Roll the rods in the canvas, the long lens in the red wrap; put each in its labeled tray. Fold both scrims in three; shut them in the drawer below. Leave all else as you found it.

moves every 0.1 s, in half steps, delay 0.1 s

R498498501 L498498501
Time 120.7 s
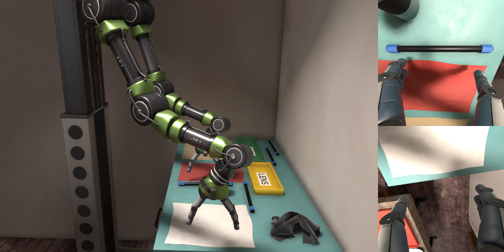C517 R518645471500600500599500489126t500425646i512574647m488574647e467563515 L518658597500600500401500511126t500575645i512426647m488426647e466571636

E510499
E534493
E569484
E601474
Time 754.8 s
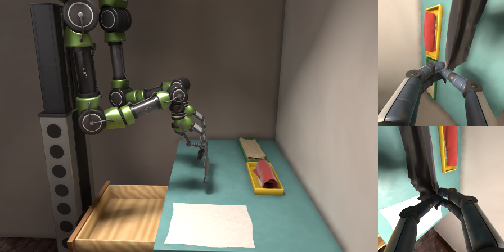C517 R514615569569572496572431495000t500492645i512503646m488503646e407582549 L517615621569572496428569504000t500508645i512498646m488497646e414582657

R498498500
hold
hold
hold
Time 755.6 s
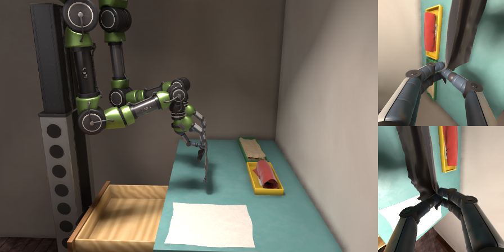C517 R514615569569572496572431495000t500492645i512503646m488503646e407582549 L517615621569572496428569504000t500508645i512498646m488497646e414582657

hold
hold
hold
hold
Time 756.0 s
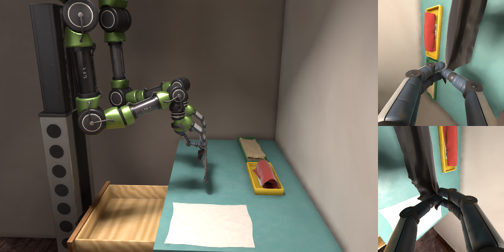C517 R514615569569572496572431495000t500492645i512503646m488503646e407582549 L517615621569572496428569504000t500508645i512498646m488497646e414582657

hold
hold
hold
hold
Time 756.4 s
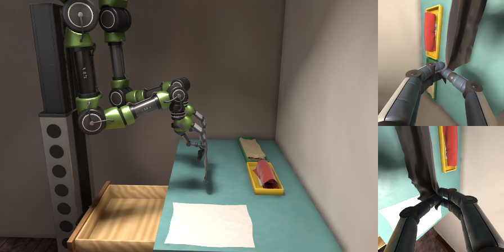C517 R514615569569572496572431495000t500492645i512503646m488503646e407582549 L517615621569572496428569504000t500508645i512498646m488497646e414582657

hold
hold
hold
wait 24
B497497500
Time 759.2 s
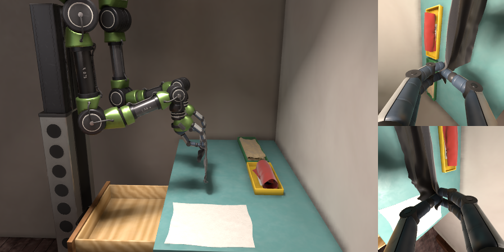C517 R514615569569572496572431495000t500492645i512503646m488503646e407582549 L517615621569572496428569504000t500508645i512498646m488497646e414582657

B490491500
B481483500
B472474500
B463466500
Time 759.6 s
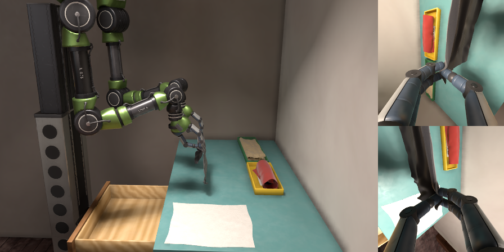C517 R507615564569572495572431496000t500492645i512503646m488503646e399582542 L510616616569573495428569504000t500508645i512498646m488497646e407582652

B457461500
B453458500
B452456501
B452456501
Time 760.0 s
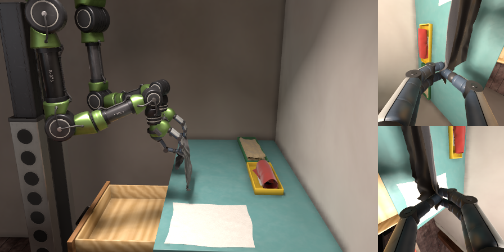C517 R486615547569572496572431495000t500492645i512503646m488503646e379582526 L488615598569572496428569504000t500508645i512498646m488497646e386582635

B455458500
B459463500
B466469500
B473476500
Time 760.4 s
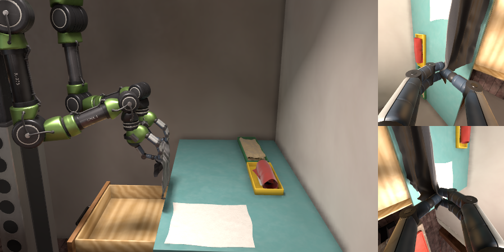C517 R467615531569572496572431495000t500492645i512503646m488503646e361582511 L470615583569572496428569504000t500508645i512498646m488497646e368582620

B482484500
B492492500
hold
hold
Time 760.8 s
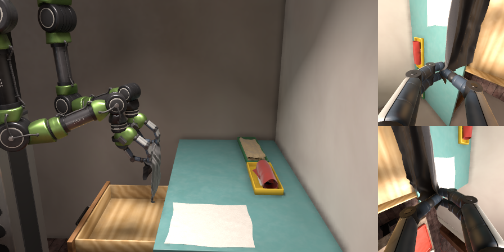C517 R462615528569572496572431495000t500492645i512503646m488503646e356582507 L465615579569572496428569504000t500508645i512498646m488497646e363582616

hold
hold
hold
hold
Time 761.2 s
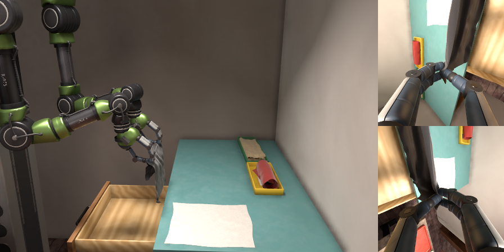C517 R463615528569572496572431495000t500492645i512503646m488503646e356582507 L466615580569572496428569504000t500508645i512498646m488497646e364582616

hold
hold
hold
hold
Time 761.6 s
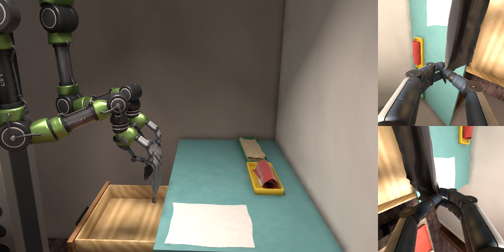C517 R463615528569572496572431495000t500492645i512503646m488503646e356582507 L466615580569572496428569504000t500508645i512498646m488497646e364582616

L496498500
hold
hold
hold
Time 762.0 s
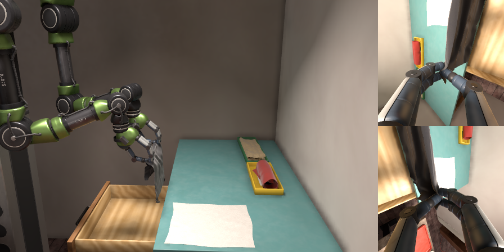C517 R463615528569572496572431495000t500492645i512503646m488503646e356582507 L466615580569572496428569504000t500508645i512498646m488497646e363582616

hold
hold
hold
hold
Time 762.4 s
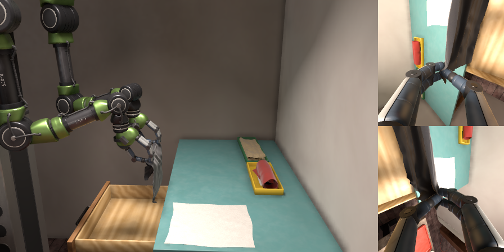C517 R463615528569572496572431495000t500492645i512503646m488503646e356582507 L466615580569572496428569504000t500508645i512498646m488497646e363582616

hold
hold
hold
hold
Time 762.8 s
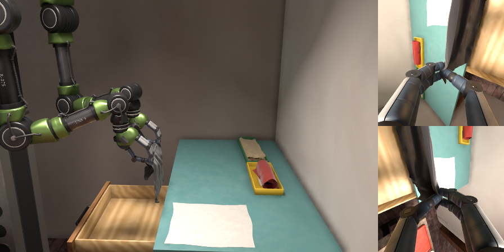C517 R463615528569572496572431495000t500492645i512503646m488503646e356582507 L466615580569572496428569504000t500508645i512498646m488497646e363582616

hold
R498502500 L498502500
R498512500e500514500 L498512500e502514500
R496528500e500530500 L498528500e502530500
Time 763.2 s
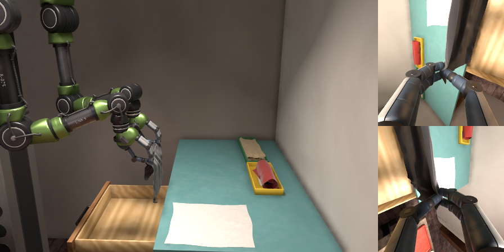C517 R463615528569572496572431495000t500492645i512503646m488503646e356582507 L466616580569572496428569504000t500508645i512498646m488497646e363582616

R496548500e500546500 L498548500e500546500
R498560500e498552500 L498560500e500552500
R498562500e500554500 L498562500e498554500
R498560500e500554500 L498560500e500554500
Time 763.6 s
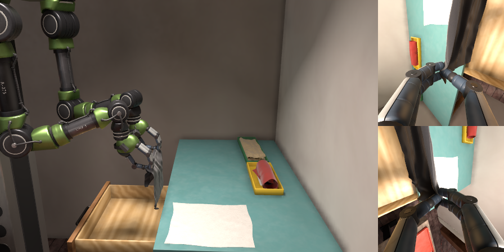C517 R463625528569572496572431495000t500492645i512503646m488503646e356590507 L466625580569572496428569504000t500508645i512498646m488497646e363590616

R498554500e500554500 L498556500e500554500
R498552500e500554500 L498552500e500554500
R498542500e502554500 L498544500e502554500
R498528500e504544502 L498528500e504544498
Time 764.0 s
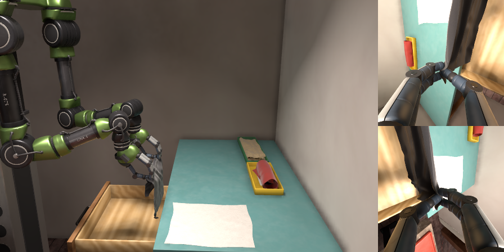C517 R463634528569572496572431495000t500492645i512503646m488503646e356599507 L466634580569572496428569504000t500508645i512498646m488497646e363599616

hold
hold
hold
hold
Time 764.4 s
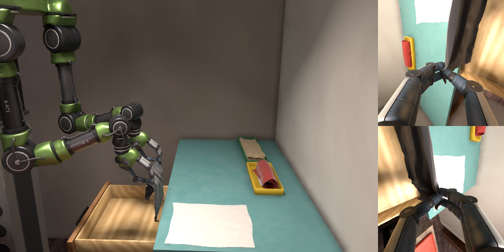C517 R463635528569572496572431495000t500492645i512503646m488503646e356603507 L466636579569572496428569504000t500508645i512498646m488497646e364603616

hold
hold
R498508500500500502500 L496508500500500502500
R496520500500500504500 L496518500500500504500
R492536500500500508500 L492536500500500508500
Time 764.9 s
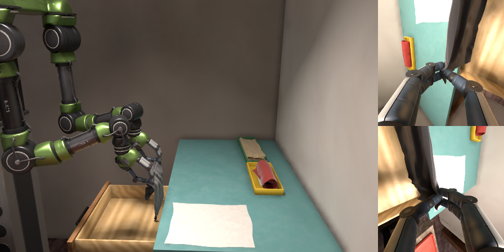C517 R463637528568573496573432495000t500492645i512503646m488503646e356603507 L465637579568573496427568504000t500508645i512498646m488497646e364603616

R488548501501500512500 L490548501501500512500
R486554499501500516500 L488556501501500516500
R484554501501500516500 L486554501501500516500
R482550501501500516500 L482550501501500516500
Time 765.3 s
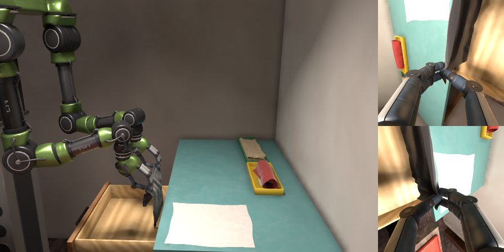C517 R461645528562578496578437495000t500492645i512503646m488503646e357603507 L464646580562578496422562504000t500508645i512498646m488497646e365603616

R480544501501500516500 L478544501501500516500
R478540501501500514500 L476538501501500514500
R476536501501500514500 L474536501501500514500
R472534502501500512500 L474534501501500512500
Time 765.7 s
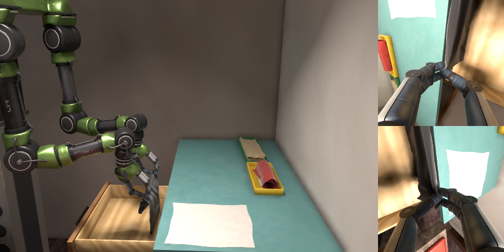C517 R458653528555583496583444495000t500492645i512503646m488503646e358603508 L460653580555583497417555505000t500508645i512498646m488497646e365603615

R472532502501500512500 L472534502501500512500
R470534502501500512500 L470532502501500510500
R468532502501500510500 L468532502501500510500
R466530502501500510500 L468530502501502510500
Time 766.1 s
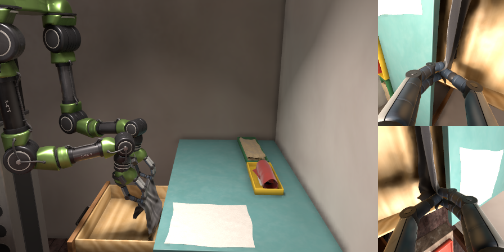C517 R453659528550587497587450495000t500492645i512503646m488503646e357603507 L456659580550587497413550505000t500508645i512498646m488497646e364603616

R466530502501500510500 L468530502501502510500
R466530502501500510500 L466530502501500510500
R466530502501500510500 L466530502501500510500
R466530502501500510500 L466528502501500510500
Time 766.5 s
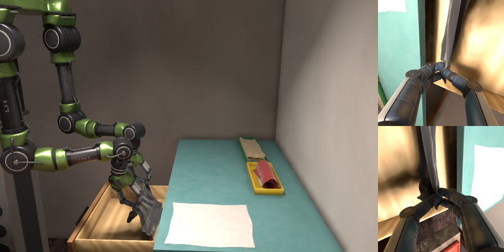C517 R447664529545589497589455494000t500493645i512503646m488503646e355603507 L450664580545589497411545505000t500508645i512498646m488497646e362603617

R466530502501500510500 L466528502501500510500
R464528502501500510500 L464528502501500510500
R464528502500500508500 L464528502500500508500
R464528502502500508500 L464528504500500508500
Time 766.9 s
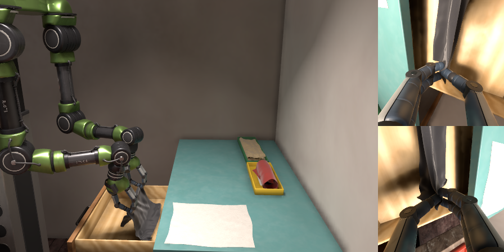C517 R441669529539592497592460494000t500493645i512503646m488503646e353603506 L444669581540592498408540506000t500508645i512498646m488497646e361603617

R464528502502500508500 L466528504500500508500
R464528504501500510500 L464528504501500510500
R466526502501498510500 L466526502501500510500
R470522502 L470522502
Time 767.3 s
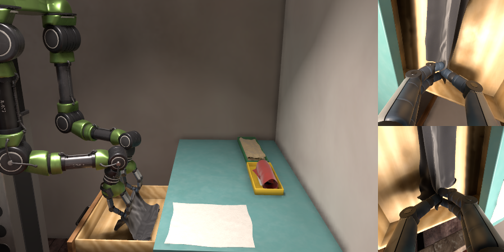C517 R436674530535594498594465494000t500493645i512503646m488503646e351603506 L439674581535594498406535506000t500508644i512498646m488497646e359603618

R478514501500500504500 L478516501500500506500
R486508501500500502500 L486508501
hold
hold
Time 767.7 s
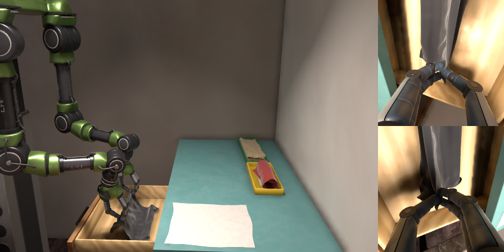C517 R433676530533594498594467495000t500493645i512503646m488503646e350603505 L436676581532595498406532506000t500508644i512498646m488497646e358603619

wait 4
R496498500
L498500500
hold
hold
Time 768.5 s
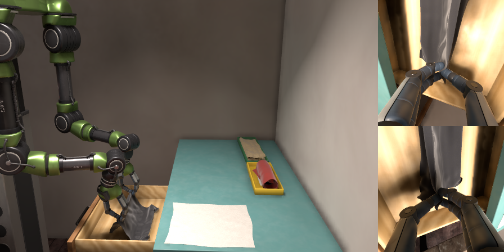C517 R432676530533595498594467495000t500493645i512503646m488503646e349603505 L436676581532595498406532506000t500508644i512498646m488497646e358603619

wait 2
B498500500
B495500500
B493500500
B491500500
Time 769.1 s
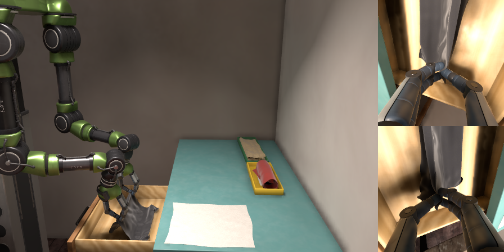C517 R432676530533595498594467495000t500493645i512503646m488503646e348603505 L435676581532595498405532506000t500508644i512498646m488497646e356603619

B490500500
B488500500
B486500500
B485500500
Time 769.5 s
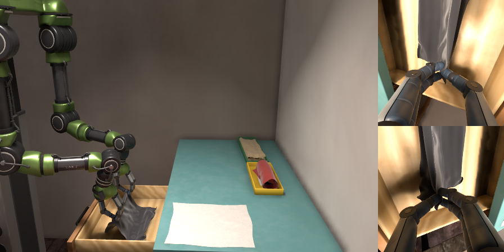C517 R427676530533595498594467495000t500493645i512503646m488503646e343603506 L430676582532595498406532506000t500508644i512498646m488497646e352603619

B485500500
B484500500
B483500500
B484500500
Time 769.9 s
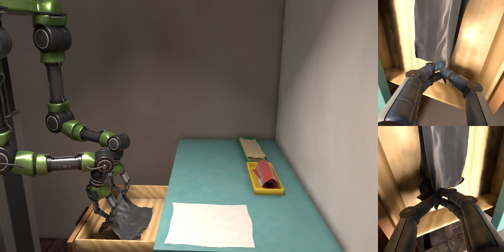C517 R420676530533595498594467495000t500493645i512503646m488503646e336603506 L423676582532595498406532506000t500508644i512498646m488497646e345603619

B485500500
B485500500
B486500500
B488500500
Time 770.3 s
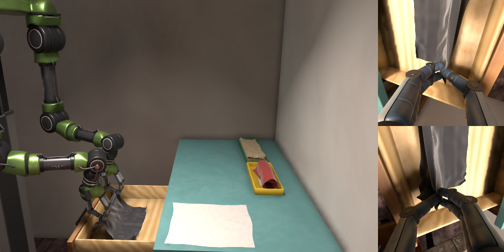C517 R414676531533595498594467495000t500493645i512503646m488503646e330603506 L417676582532595498406532506000t500508644i512498646m488497646e339603620

B490500500
B491500500
B493500500
B495500500
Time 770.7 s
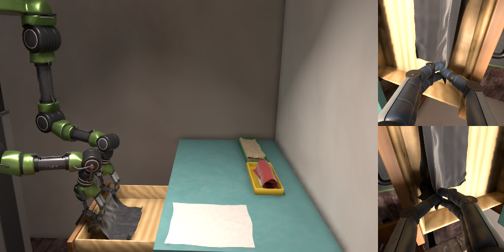C517 R409676531533594498594467495000t500493645i512503646m488503646e326603507 L413676583532595498406532506000t500508644i512498646m488497646e335603620

hold
hold
hold
hold
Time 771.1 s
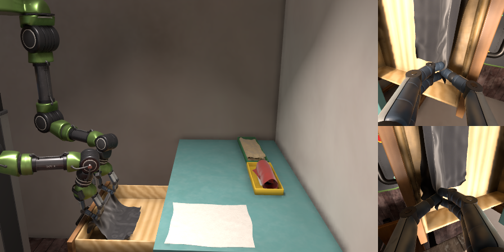C517 R408676531533594498594467495000t500493645i512503646m488503646e325603507 L412676583532595498406532506000t500508644i512498646m488497646e334603620

R498488500500500498500 L498488500500500498500
R496476500500500494500 L496476500500500494500
R496462500499500490500 L496462500499500490500
R496454500499500486500 L496454500499500486500
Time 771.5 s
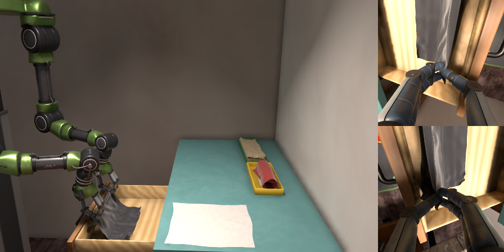C517 R408674531534594498594466495000t500493645i512503646m488503646e324602506 L412674583534594498406534506000t500508644i512498646m488497646e333603621

R496456502499500484500 L496456500499500484500
R496462502499500484500 L496462500499500482500
R498476502499500486500 L494476500499500486500
R496488500
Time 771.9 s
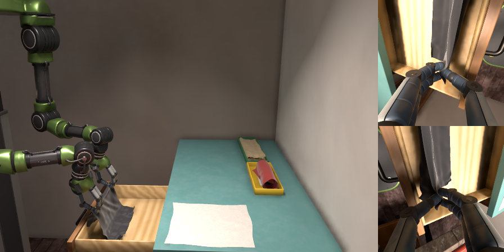C517 R408667531542591498590458495000t500493645i512503646m488503646e319602504 L412667583542591498410542506000t500508644i512498646m488497646e328602624

R494502500500500502500 L492502502500500502500
R492514500501500510500 L492514500501500510500
R490530501501500516500 L490530501501500516500
R488540501501500518500 L490540501501500518500
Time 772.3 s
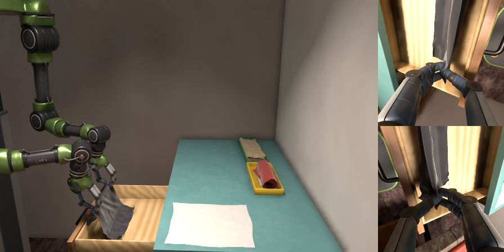C517 R407668531541591498591459495000t500493645i512503646m488503646e320602504 L411668583541591498409541506000t500508644i512498646m488497646e329602623

R490540501501500516500 L490540501501500516500
R490534501501500512500 L490534501501500512500
R494520500
hold
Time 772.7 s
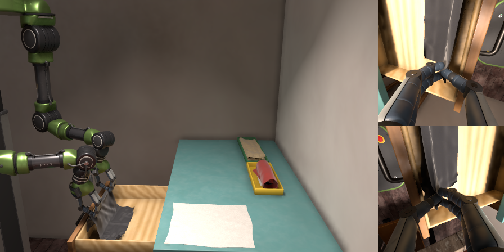C517 R406674531533594498594467494000t500493645i512503646m488503646e323602506 L409674583533594498406533506000t500508644i512498646m488497646e331603622

R496502500 L498502500
hold
hold
hold
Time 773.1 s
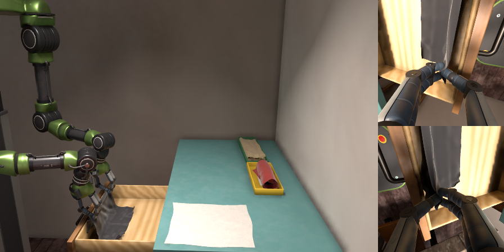C517 R406675531533595498594467494000t500493645i512503646m488503646e323602506 L409675583532595498406532506000t500508644i512498646m488497646e332603621

hold
R502502500500500502500 L502502500500500502500
R508506500500500506500 L508504500500500506500
R516512499501500510500 L516512499501500510500
R524518499501500514500 L522516499501500514500
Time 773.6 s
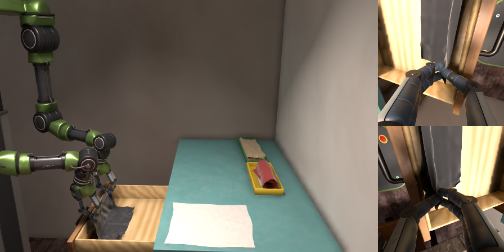C517 R407676531530595498595470494000t500493645i512503646m488503646e325603507 L410676583530595498405530506000t500508644i512498646m488497646e334603620

R528522498501500518500 L526522499501500516500
R528522498501500518500 L528522498499500518500
R528522498501500518500 L528522498499500518500
R526520497501502516500 L528522498501500516500
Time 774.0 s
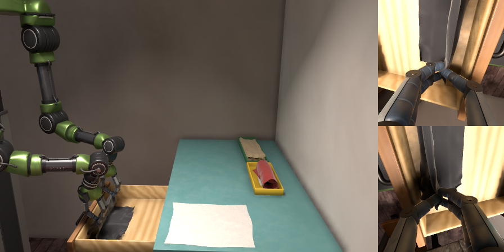C517 R411680531520598499598480494000t500493645i512503646m488503646e336603509 L415680582520598498402520506000t500508644i512498646m488497646e343603616

R526522499501500516500 L528522498501500516500
R526522499501500516500 L528522498501500514500
R528524498501500516500 L528522498501500514500
R528522498501500514500 L526522499501500514500
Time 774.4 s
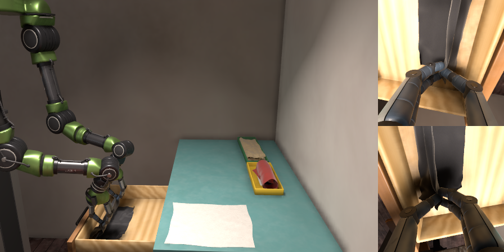C517 R416684531511599499599489494000t500493645i512503646m488503646e347601512 L419684582511599499401512506000t500508644i512498646m488497646e354601612

R526522499501500514500 L526522499501500514500
R526522499501500512500 L524522499501500514500
R524522499501500512500 L524520499501500514500
R524520499501500512500 L522520499501500512500
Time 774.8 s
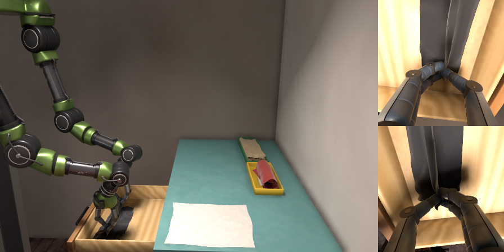C517 R420688530503600500600497494000t500493645i512503646m488503646e358599514 L424688582503600499400503506000t500508644i512498646m488497646e365598609

R522518499501500512500 L522520499501500512500
R522518499501500512500 L520518499501500510500
R516514499 L516512499500500508500
R510508497500500506500 L512508499500500506500
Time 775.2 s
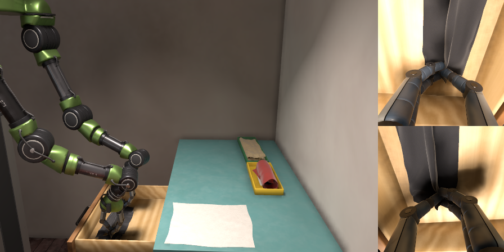C517 R424692530496600500600504494000t500493644i512503646m488503646e369594515 L427692582497600500400497506000t500507644i512498647m488497646e375594605

R504504498
R500500500500500502500 Li500518490
hold
hold
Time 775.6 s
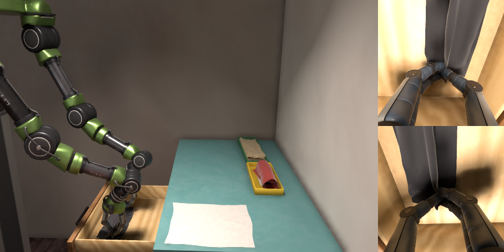C517 R425692530494600501600506494000t500493644i512503646m488503646e372593516 L428692582495600500400495506000t500507644i512498646m488497646e378592605

hold
R504500500500500502500 L502502500500500502500
R508502500 L506504500502500504500
R512502499500500504500 L510504499502500506500
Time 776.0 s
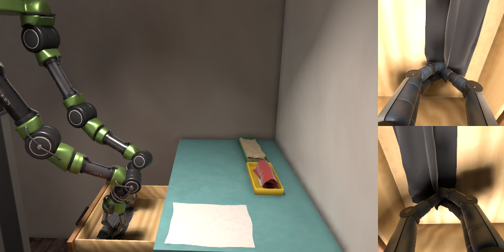C517 R426692530494600501600506494000t500493644i512503646m488503646e374592516 L428693582494600500400494506000t500507644i512498646m488497646e380591604

R510502499498500504500 L510502499502500506500
R508500500498500504500 L506500500
hold
hold
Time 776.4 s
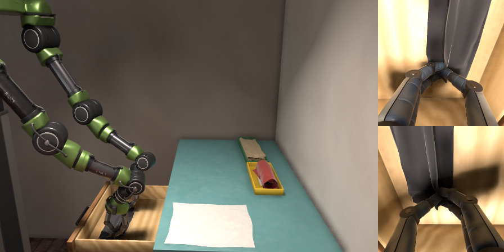C517 R427693530491600500599509494000t500493644i512503646m488503646e380589517 L430693581491600501401491506000t500507644i512498647m488497646e386587602

hold
hold
hold
hold
R502498500502500496500t500521489i500483491m500484492 L502498500500500498500t500479489i500517491
